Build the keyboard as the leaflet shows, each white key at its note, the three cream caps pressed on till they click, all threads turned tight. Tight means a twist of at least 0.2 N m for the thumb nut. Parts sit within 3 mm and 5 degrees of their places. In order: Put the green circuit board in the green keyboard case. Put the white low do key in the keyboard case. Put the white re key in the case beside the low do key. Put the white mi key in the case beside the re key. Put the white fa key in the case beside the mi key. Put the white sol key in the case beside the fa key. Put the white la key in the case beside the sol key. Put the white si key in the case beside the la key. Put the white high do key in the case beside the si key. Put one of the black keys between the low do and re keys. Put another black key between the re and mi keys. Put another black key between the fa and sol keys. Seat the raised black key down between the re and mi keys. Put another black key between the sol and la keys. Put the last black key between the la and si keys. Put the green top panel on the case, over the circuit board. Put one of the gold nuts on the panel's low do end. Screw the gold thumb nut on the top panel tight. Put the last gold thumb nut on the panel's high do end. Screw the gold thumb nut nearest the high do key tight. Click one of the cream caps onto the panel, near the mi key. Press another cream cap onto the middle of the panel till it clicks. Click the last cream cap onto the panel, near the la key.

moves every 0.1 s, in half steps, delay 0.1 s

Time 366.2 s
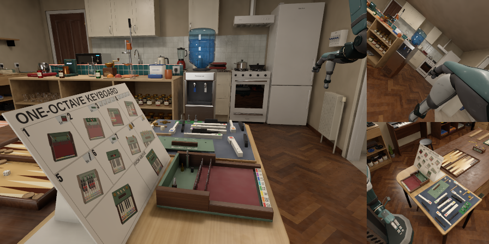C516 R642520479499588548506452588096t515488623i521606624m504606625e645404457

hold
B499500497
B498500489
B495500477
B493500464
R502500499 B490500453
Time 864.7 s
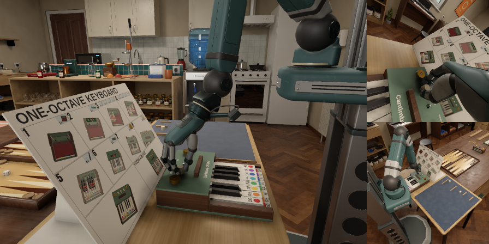C516 R500568376500600500410500456009t515535624i524560625m505560625e543430401

hold
R498506501
hold
R499504498
R500500500
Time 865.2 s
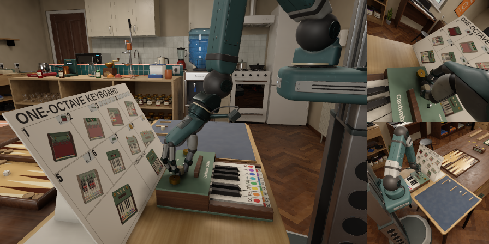C516 R500568376500600500410500456009t514535624i524559625m505559625e542430401

R498502501
R498502501
R502498499
R502500499
hold
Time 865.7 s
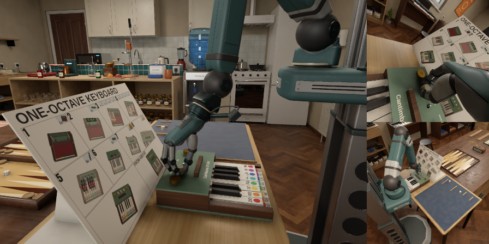C516 R500568376500600500410500456009t514535624i524559625m505559625e543430401

R499498498
R499500498
R499504498t504524490i497489495
R499506498
R499506498
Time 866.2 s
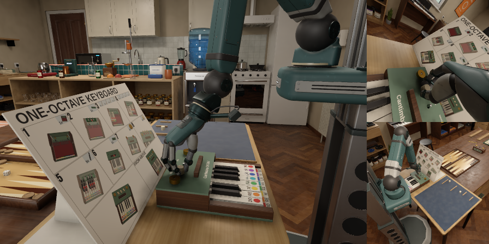C516 R500568376500600500410500456009t514535624i524559625m505559625e543430401

R500506500
R499504498
R498502499
hold
R498504501
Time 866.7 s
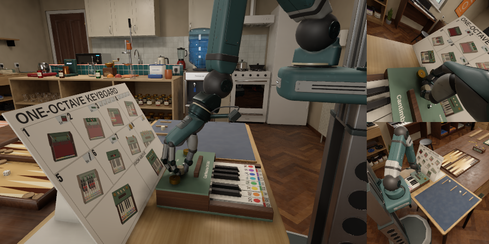C516 R500568376500600500410500456009t514535624i524559624m505559625e543430401

hold
R500506500
hold
R498506501
R498502501
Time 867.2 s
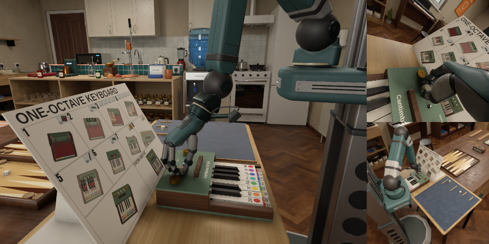C516 R500569376500600500410500456009t514535624i524559624m505559625e542430401

hold
R501506502
hold
R500506500
R500508500
R499504502
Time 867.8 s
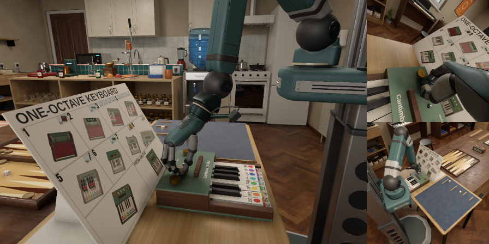C516 R500569376500600500410500456009t514535624i524559624m505559625e542430401

R501502502
R501504502
hold
R501506502500500500500
R500508500
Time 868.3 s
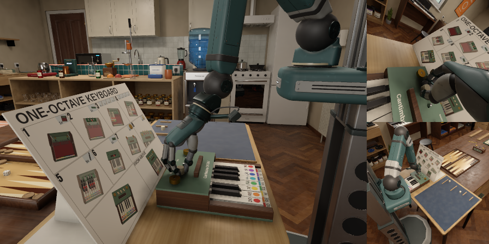C516 R500569376500600500410500456009t515535624i524560624m505559625e542430401

R500510500
R500512500500500500500
hold
R501514502
R500514500501500498500
Rt503525490i498490497m501488494
R502512501501500496500
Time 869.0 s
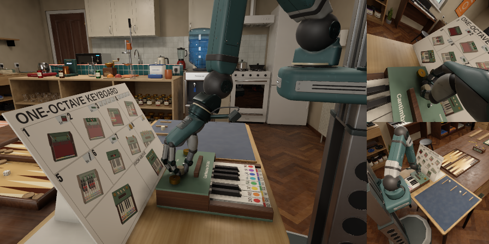C516 R500569376500600500410500456009t514536624i524560624m505559625e542431401

R498502499500500500500
hold
R499502498
hold
hold
Rt502519493i498492497m500491496
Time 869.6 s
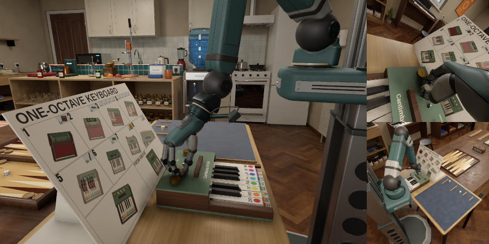C516 R500569376500600500410500456010t515535624i524560625m506560625e542430401

R499500498t501507498i499497499m500497499
Rt500499500i500501500m500501500
Rt500497500i500503500m500503500
Rt500496500i500505500m500505500
Rt501491500i500510500m500509500
R500500500t501490500i500507501
Rt501491500i500503501m500504500
Ri500501500m500502500
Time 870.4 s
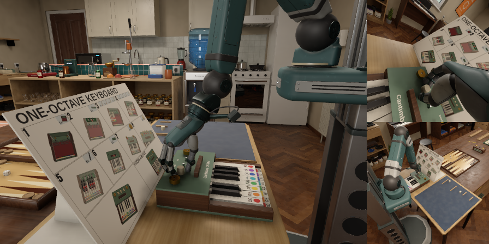C516 R500569376500600500410501456028t515525624i524569625m506569625e542430401

R500494500t500499500i500501500
R502486501t500502500
R510474507
R523468516
R542474531500502500500
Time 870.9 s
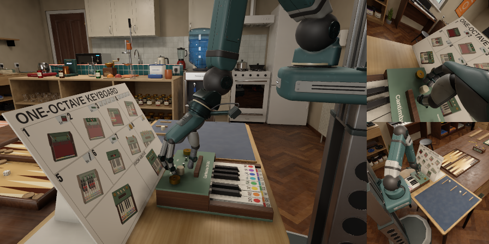C516 R501566376500600501410501456033t516523624i524570625m506571625e544428402

R556486548500506500500
R545496570499514498500
R527500586499520498500
R506500600500526500500
R490500609500528500500
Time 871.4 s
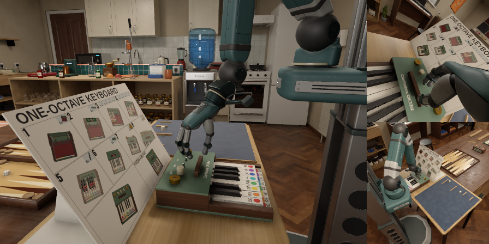C516 R511562391501600500407501464032t516523624i524570625m506571625e547422409

R475500609502530499500
R463500609502530499500
R449500606502528501500
R440500603502526501500
R431500601502526499500
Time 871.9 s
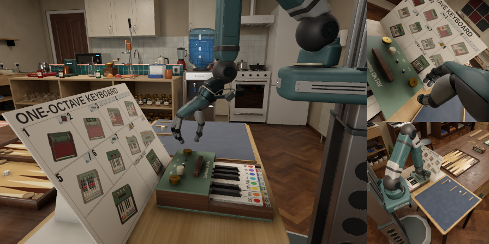C516 R504562417500600500401500489032t516523624i524570625m506571625e543422425

R429500602502524499500
R431500599500524500500
R428502596501522502500
R421508587501518502500
R418514578500514500500
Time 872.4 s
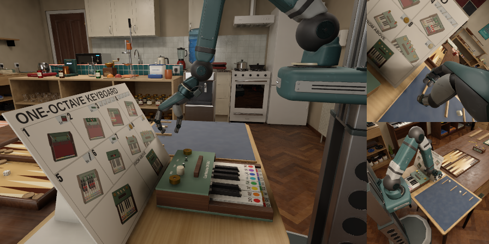C516 R487562441501600500401501511032t516523624i524570625m506571625e540425438

R414518569500512500500
R413522560501510502500
R428526548501506502500
R447526534501504502500
R473520520
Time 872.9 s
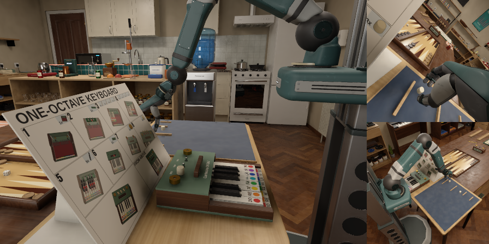C516 R466568457501600500402501521032t516523624i524570625m506571625e533436446

R490512509
R497506503
hold
hold
R502500499
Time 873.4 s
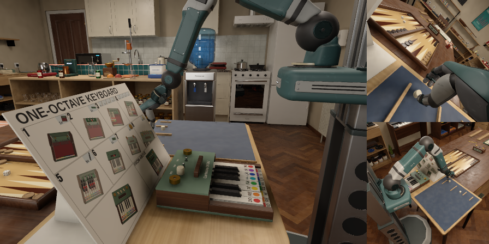C516 R462571460500600500402500522032t516523624i524570625m506571625e531440448

hold
hold
hold
R500510500
R502522501
R502534501
